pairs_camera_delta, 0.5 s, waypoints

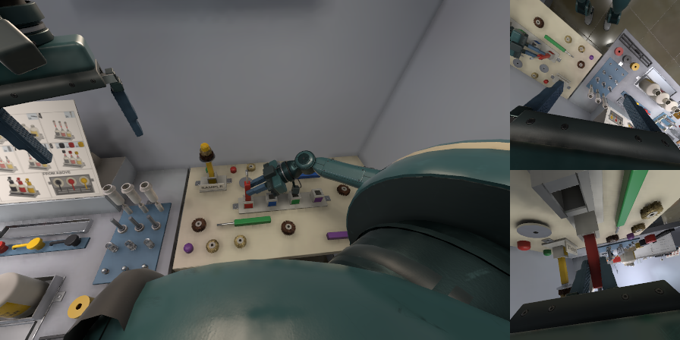R -17 66 645, -85 42 32, 10 73 -68, 19. L -242 -46 278, 0 68 73, -85 38 -35, 110. Base. Head -31 47. Camera 621, 0 -68 -73

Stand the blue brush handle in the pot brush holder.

R: position x=+0 y=+2 z=+2 rotation rx=+0.3 ry=-0.1 rz=+0.1 grip=+19 | L: position x=+0 y=+0 z=+0 | base forward=+0 left=+0 turn_left=+0.0
